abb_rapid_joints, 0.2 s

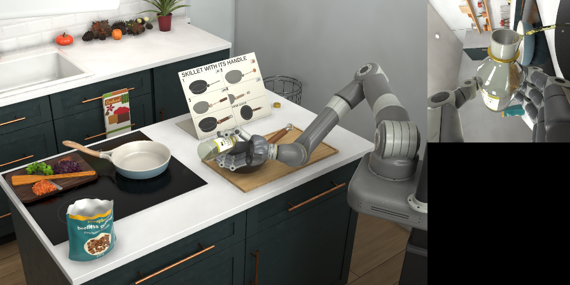R joints 69 80 53 129 -36 -65 162, 669 2 1057, 94 33 7, 3 13 -99, 64, tips 0 -44 176, 30 39 178, 0 43 178, -30 43 178. Torso joints 845. Base. Camera -103 1642 2099, 38 -78 -49, -90 -44 0
MoveAbsJ [69.5,80.4,52.5,128.7,-35.7,-65.0,162.4], vmax, fine, tool0;
g_MoveTo 64.0;
Set_thumb [0.0,-43.9,175.6];
Set_index [30.3,39.2,177.8];
Set_middle [0.0,43.4,178.1];
Set_ring [-30.3,43.0,178.2];
Set_torso [845.0];
Set_base [0.0,0.0,0.0];

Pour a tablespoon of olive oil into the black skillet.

MoveAbsJ [70.4,79.4,54.1,129.8,-33.7,-61.9,156.5], vmax, fine, tool0;
g_MoveTo 49.2;
Set_thumb [0.0,-21.3,170.8];
Set_index [30.3,29.4,176.4];
Set_middle [0.0,27.9,175.2];
Set_ring [-30.3,28.6,176.1];
Set_torso [843.4];
